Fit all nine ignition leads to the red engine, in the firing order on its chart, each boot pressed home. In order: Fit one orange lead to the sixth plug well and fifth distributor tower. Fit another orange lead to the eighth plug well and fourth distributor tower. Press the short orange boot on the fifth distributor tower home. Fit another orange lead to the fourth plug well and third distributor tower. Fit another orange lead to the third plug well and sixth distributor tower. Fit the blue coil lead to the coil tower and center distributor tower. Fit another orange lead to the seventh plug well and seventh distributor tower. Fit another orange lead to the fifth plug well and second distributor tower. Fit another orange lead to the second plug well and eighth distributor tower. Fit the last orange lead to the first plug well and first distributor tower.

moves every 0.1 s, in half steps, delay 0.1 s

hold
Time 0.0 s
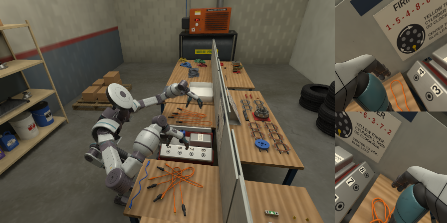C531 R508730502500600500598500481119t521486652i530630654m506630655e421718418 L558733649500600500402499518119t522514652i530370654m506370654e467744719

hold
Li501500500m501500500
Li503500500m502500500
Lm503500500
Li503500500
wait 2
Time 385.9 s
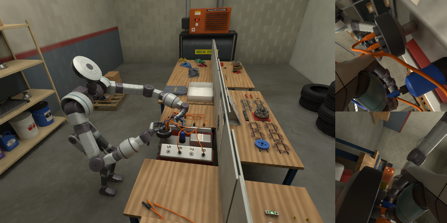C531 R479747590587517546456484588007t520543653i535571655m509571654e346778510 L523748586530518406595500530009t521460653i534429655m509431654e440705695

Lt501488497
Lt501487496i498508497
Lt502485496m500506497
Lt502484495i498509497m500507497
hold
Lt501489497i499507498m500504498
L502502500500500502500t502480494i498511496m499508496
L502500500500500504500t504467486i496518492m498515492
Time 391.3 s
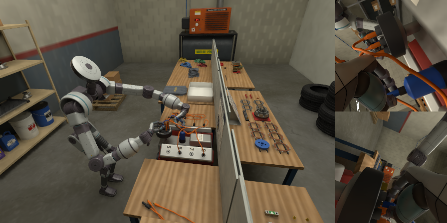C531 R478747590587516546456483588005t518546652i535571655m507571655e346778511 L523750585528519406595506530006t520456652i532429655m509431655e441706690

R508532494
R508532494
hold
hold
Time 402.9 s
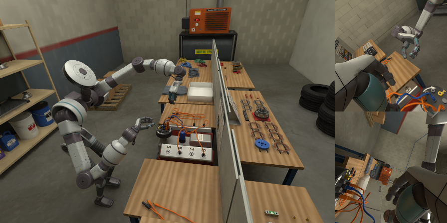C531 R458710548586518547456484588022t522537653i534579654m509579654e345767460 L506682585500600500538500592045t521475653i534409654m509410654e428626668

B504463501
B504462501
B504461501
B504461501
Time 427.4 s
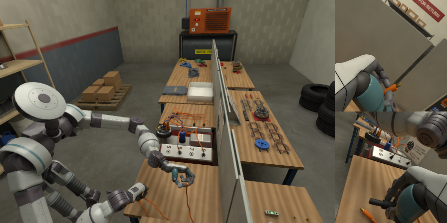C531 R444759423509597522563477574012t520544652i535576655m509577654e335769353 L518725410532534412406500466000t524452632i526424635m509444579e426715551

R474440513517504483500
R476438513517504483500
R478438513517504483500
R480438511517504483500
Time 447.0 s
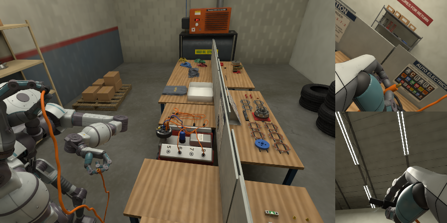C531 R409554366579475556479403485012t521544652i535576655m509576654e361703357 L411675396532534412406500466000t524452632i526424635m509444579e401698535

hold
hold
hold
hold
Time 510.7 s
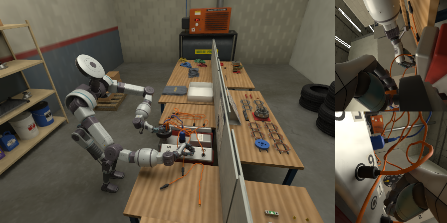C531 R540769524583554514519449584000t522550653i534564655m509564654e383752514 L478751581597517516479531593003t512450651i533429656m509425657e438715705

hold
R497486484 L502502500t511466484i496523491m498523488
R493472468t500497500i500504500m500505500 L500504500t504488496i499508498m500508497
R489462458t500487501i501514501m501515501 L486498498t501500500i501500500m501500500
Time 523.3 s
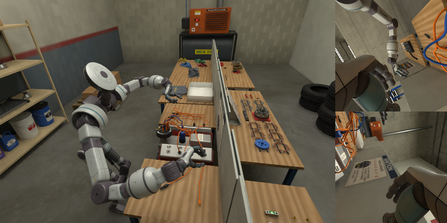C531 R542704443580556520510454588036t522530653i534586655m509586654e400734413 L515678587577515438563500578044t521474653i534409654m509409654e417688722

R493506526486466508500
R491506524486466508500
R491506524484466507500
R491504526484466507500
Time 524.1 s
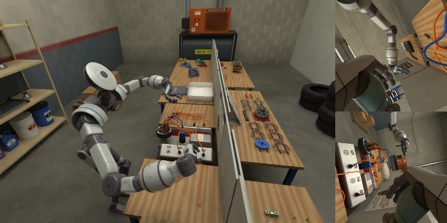C531 R537707454559569541467474591036t522530653i534586655m509586654e419721417 L515678587577515438563500578044t521474653i534409654m509409654e417688722

R493512526482468505500
R491514528482468505500
R491516528482468505500
R493516528480468505500
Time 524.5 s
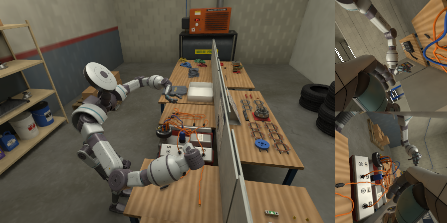C531 R535711460547576544447484583036t522530653i534586655m509586654e427715421 L515678587577515438563500578044t521474653i534409654m509409654e417688722

R493518530480468505500e536458513
R493520530480468507500e530450507
R491522528480468507500e528452507
R491526530480468507500e528456511
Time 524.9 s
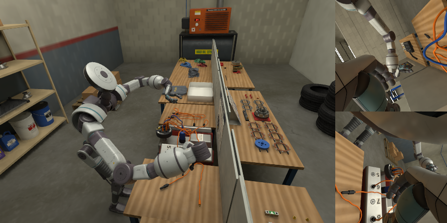C531 R533716466533584542429493570036t522530653i534586655m509586654e434706423 L515678587577515438563500578044t521474653i534409654m509409654e417688722

R493526532480470505500e528460513
R493528534478470505500e527462517
R491534534478470507500e529464519
R491534534478472509500e527460519
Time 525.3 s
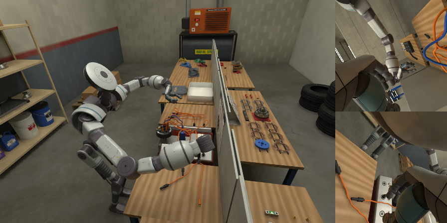C531 R530722472521591535415499553036t522530653i534586655m509586654e440698426 L515678587577515438563500578044t521474653i534409654m509409654e417688722

R489540536476472509500e527458519
R491542538476472509500e529454523
R489546538474474509500e531456527
R489550540474476511500e529460531
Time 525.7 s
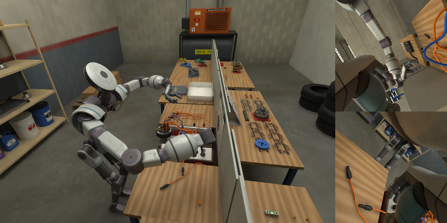C531 R528730478510597524407501537036t522530653i534586655m509586654e444691430 L515678587577515438563500578044t521474653i534409654m509409654e417688722

R489554542472478511500e535466539
R487560544472480511500e537472543
R488564552472480511500e540468553
R488568556474482511500e546462564
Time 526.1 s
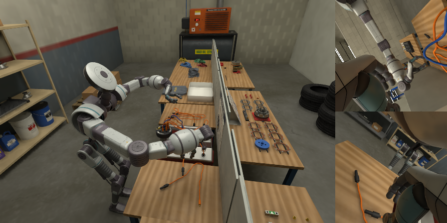C531 R524745487499600502402498520036t522530653i534586655m509586654e454682440 L515678587577515438563500578044t521474653i534409654m509409654e417688722

R492562554480488509500e540464561
R494554550486494506500e532470555
R496550548e526484547
R500544548498500500500e521500541
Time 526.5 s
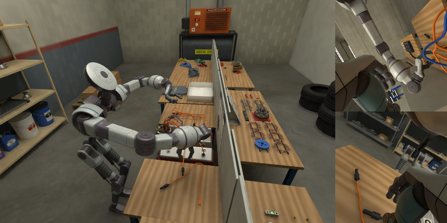C531 R522757498494599490401496514036t522530653i534586655m509586654e461676452 L515678587577515438563500578044t521474653i534409654m509409654e417687722

R500544546
R501538542
R501522526
R500506510
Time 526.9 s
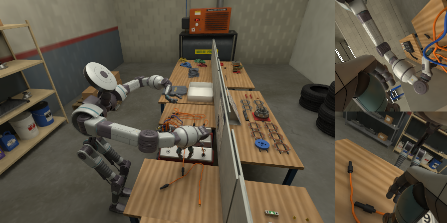C531 R522765506494599490401495514036t522530653i534586655m509586654e464680458 L515678587577515438563500578044t521474653i534409654m509409654e417688722

hold
hold
R495522484500496500500
R489546470500492500500
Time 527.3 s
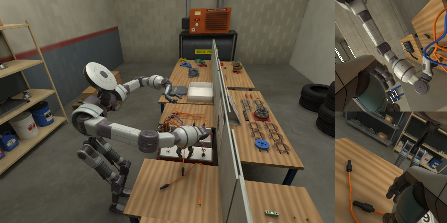C531 R522766505494599490401496513036t522530653i534586655m509586654e464680458 L515678587577515438563500578044t521474653i534409654m509409654e417687722

R483564461500490500500
R483562459500490500500
R487552470500492500500
R493536482500494500500
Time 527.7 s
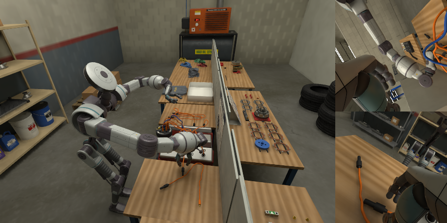C531 R519778497495599490400495506036t522530653i534586655m509586654e461686454 L515678587577515438563500578044t521474653i534409654m509409654e417688722

R496526492
R498520494
R498520496
R500520496
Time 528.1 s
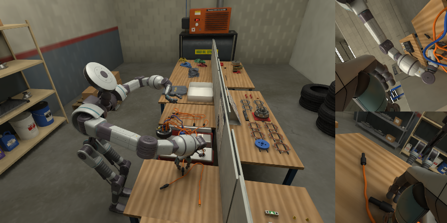C531 R518783496495599490400495505036t522530653i534586655m509586654e461689454 L515678587577515438563500578044t521474653i534409654m509409654e417688722

R500522498
R500518498
R500510500
hold
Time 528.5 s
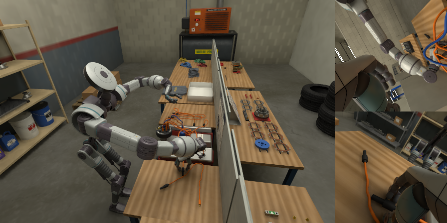C531 R518786496496599490400496505035t522530653i534586655m509586654e461690455 L515678587577515438563500578044t521474653i534409654m509409654e417687722

hold
Rt499500501
hold
hold
R498506500t499501500i500498500m500498500
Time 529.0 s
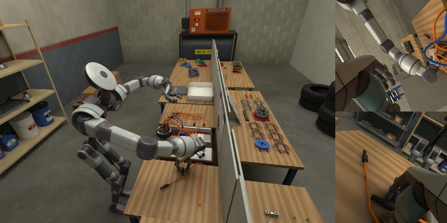C531 R518786496496599490400497505035t522531653i534586655m509586654e461690454 L515678587577515438563500578044t521474653i534409654m509409654e417688722

Rt499504500i500495500m500495500
Rt500505500i500495500
R500506500i500494500m500495500
Rt500506500i500494500m500495500
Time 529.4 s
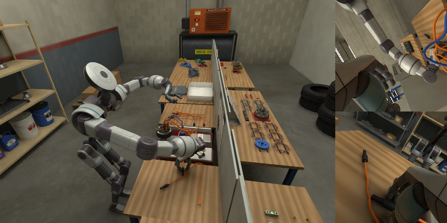C531 R519786496496599490400497505028t522532654i534580655m509581654e461690454 L515678587577515438563500578044t521474653i534409654m509409654e417688722

Rt500507499i500494500m500495500
Rt499507499i500494500m500495500
Rt499507499i500494500m500495500
Rt500502499i499499499m500495500
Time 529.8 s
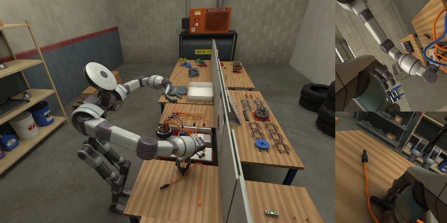C531 R518786496496599490400496505019t521535654i534575655m509575654e461690454 L515678587577515438563500578044t521474653i534409654m509409654e417688722

Ri499500499m500495500
Rm500495500
Rt501514497i499491498m499496498
Rt502527492i498485496m499491495
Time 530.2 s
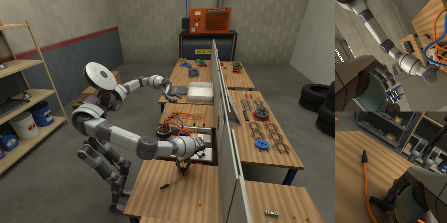C531 R518786496495599490400496505018t522535653i534575655m509571655e461690455 L515678587577515438563500578044t521474653i534409654m509409654e417688722

Rt504537486i497481493m499486492
Rt504535487
Ri496481492
Rt504532488
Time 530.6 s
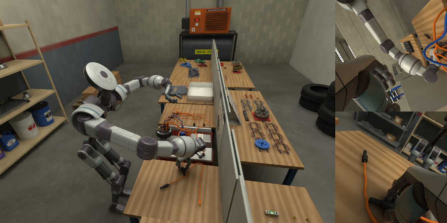C531 R518786496495599490400496505012t521539653i534573655m510571653e461690455 L515678587577515438563500578044t521474653i534409654m509409654e417688722

hold
hold
R498480500
R498458500t504531489i497482493m498487494
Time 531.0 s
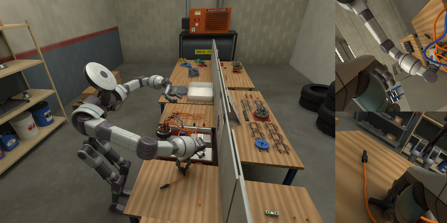C531 R518785496495599490400496505012t521539653i534573655m510571653e461690454 L515678587577515438563500578044t521474653i534409654m509409654e417688722

R502444500504504494500t504528490i497483494m498489495
R502452504506510488500t503521494i498487496m499492497e485464465
R504462504509516482500t503523493i498486496m499491497
R504474506513520478500
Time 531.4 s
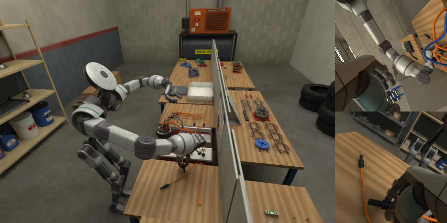C531 R519775497503600493401504511012t520540653i534573655m509570654e458682447 L515678587577515438563500578044t521474653i534409654m509409654e417688722

R504480506515524474500i497485495m499490496
R506480506517524475500t504527491i496483494m499488495
R504480506517524475500t504530489i496482493m499487494
R504482508519526475500t504531488i496481493
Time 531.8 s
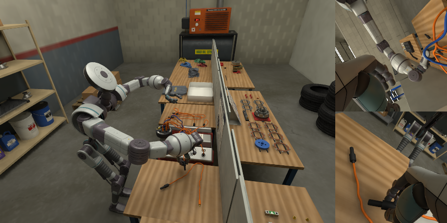C531 R521771498521598502406519529011t520539653i534573655m508569654e450680435 L515678587577515438563500578044t521474653i534409654m509409654e417688722

R506480508519526477500
R506482508521526477500
R506482506521526479500
R504484506521526479500
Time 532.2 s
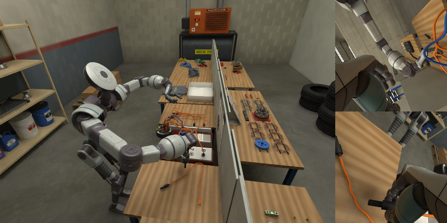C531 R523766501538592509418529550011t520540653i534573656m508569654e440681423 L515678587577515438563500578044t521474653i534409654m509409654e417688722

R504482508521526479500
R504482508523528481500
R506482508523528481500
R506486508525526483500e453510462
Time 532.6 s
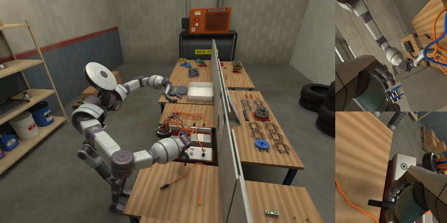C531 R524763502550585512432530567011t520540653i534573656m508569654e433682416 L515678587577515438563500578044t521474653i534409654m509409654e417688722

R506484508525526483500
R506484506525526483500
R506484508525526483500
R506486508527526485500
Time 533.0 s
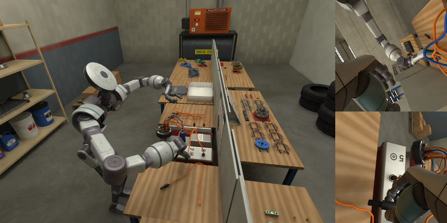C531 R526758505564575515453524585011t520540653i534573656m508569654e422685408 L515678587577515438563500578044t521474653i534409654m509409654e417688722

R506486508527526485500
R506484508527524485500
R506486508527524485500
R508486508529524485500
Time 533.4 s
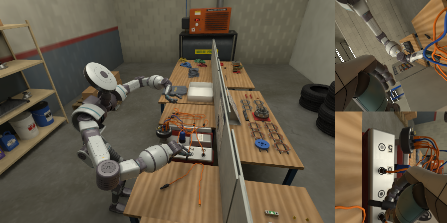C531 R528754506574566515472510595011t520540653i534573656m508569654e414688404 L515678587577515438563500578044t521474653i534409654m509409654e417688722

R508492510529524485500
R508494510526524487500
R508498508522520489500
R508500508516514491500
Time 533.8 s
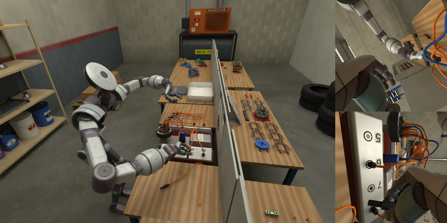C531 R530752508582556513489494599011t520540653i534573656m508569654e411690402 L515678587577515438563500578044t521474653i534409654m509409654e417688722

R506502508514510494500e510476502
R504498512514508494500e526444509
R508502510516512493500e536434515
R516504507520518491500e530464515
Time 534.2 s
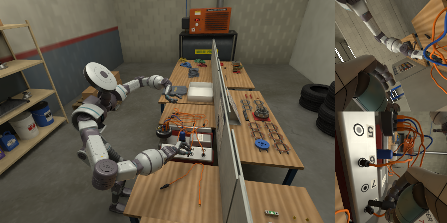C531 R531752510585552513495485599011t520540653i534573656m508569654e413684403 L515678587577515438563500578044t521474653i534409654m509409654e417688722

R516508509526522489500
R518504509530522487500
R516506511530522487500t505528490i497482493m500488494
R516506513530522487500t505531489i496481493m500487494e516548515
